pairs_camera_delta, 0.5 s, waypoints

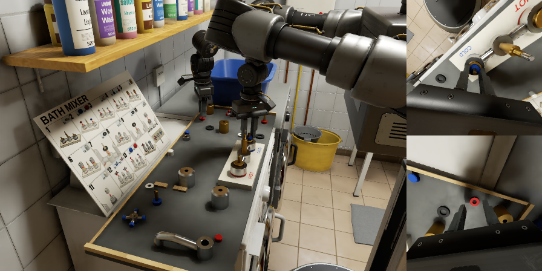R -3 -99 1274, 1 88 47, -21 -46 86, 38. L 150 -3 1013, 1 88 47, -94 16 -29, 22. Base. Camera 1407, -1 -88 -47

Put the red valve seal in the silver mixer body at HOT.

R: position x=-1 y=+19 z=+10 | L: position x=+0 y=+0 z=+0 grip=+13 | base forward=+0 left=+0 turn_left=+0.0
